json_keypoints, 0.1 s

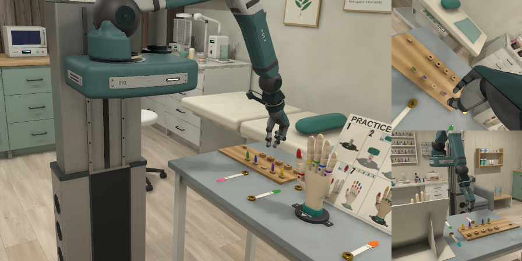R 50 580 128, 0 -26 -97, 1 97 -26, 7, tips 15 31 125, 15 62 125, 7 44 74. Base. Camera 983 -373 587, -79 53 -31, 54 84 5
{"arm": {"points": [50.0, 610.9, 243.8, 49.6, 567.0, 131.4, 49.8, 592.7, 124.5], "thumb": [14.9, 31.3, 124.5], "index": [15.3, 62.4, 125.2], "middle": [6.5, 43.6, 74.3]}, "base": [0.0, 0.0, 0.000]}

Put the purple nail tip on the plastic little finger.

{"arm": {"points": [49.9, 612.7, 238.8, 49.4, 568.8, 126.3, 49.6, 594.8, 119.4], "thumb": [14.9, 31.0, 124.5], "index": [15.0, 62.5, 125.2], "middle": [6.5, 43.7, 74.5]}}
